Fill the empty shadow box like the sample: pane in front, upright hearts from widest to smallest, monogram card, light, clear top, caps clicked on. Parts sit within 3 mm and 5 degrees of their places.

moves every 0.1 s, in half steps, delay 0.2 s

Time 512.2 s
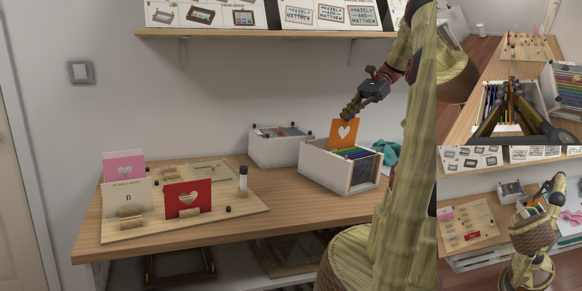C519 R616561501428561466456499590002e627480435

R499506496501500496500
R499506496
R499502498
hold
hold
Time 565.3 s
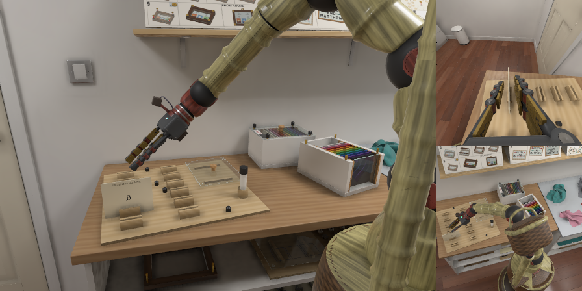C519 R438579438430566475466499594026e554472403

hold
hold
hold
R502496501
hold
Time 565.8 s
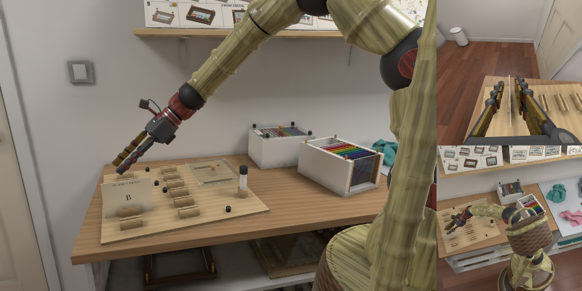C519 R432580435429566475466499594026e551473403

R502496501
R505496503
hold
hold
hold
R502510499
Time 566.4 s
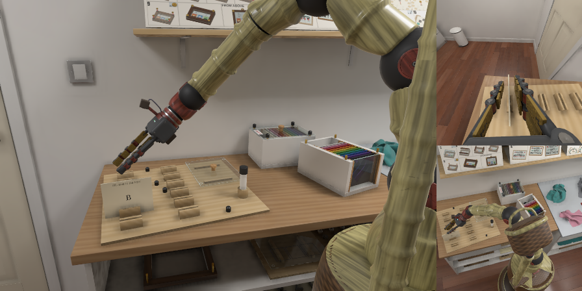C519 R432581436429566475467499594026e551473403

R505524497
R505538497
R504540499
R504536499
R504524501
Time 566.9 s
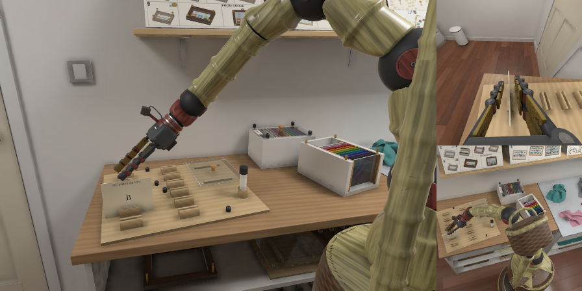C519 R432587436429566475466499594026e549475404

R502508499
hold
R502496499
R504496499500502500474
hold
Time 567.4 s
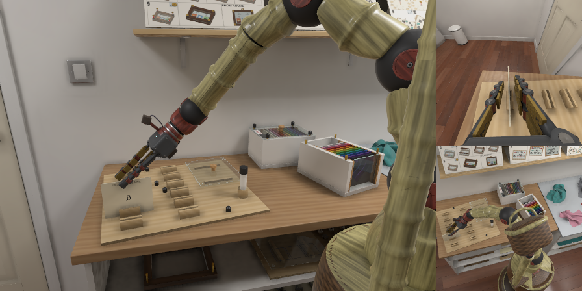C519 R433592436429566475467499594026e547478406

R502496499
hold
hold
hold
hold
